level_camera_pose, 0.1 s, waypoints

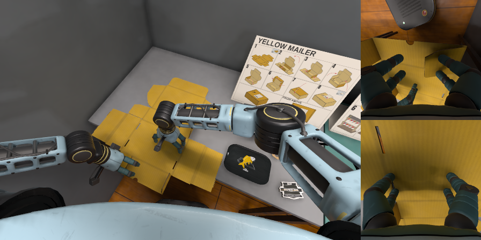R -46 653 279, 0 100 0, -91 0 42, 99, tips 19 -58 131, 19 57 131, -19 58 131, -19 -57 131. L -201 626 170, 32 95 2, -86 28 43, 63, tips 18 39 124, 19 -40 124, -19 -40 123, -19 40 124. Base. Head 6 59. Camera 1468, 0 86 51, 100 0 0
R488663320500600500409500542099t500500500i500500500m500500500r500500500 L450656292532595502414528543063t500500500i500500500m500500500r500500500 B500500500 E500500

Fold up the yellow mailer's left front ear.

R489664320499600500409499542097t501501501i500499500m500498500r500501500 L446643295530595498414528542063t500499501r500500499 E501500
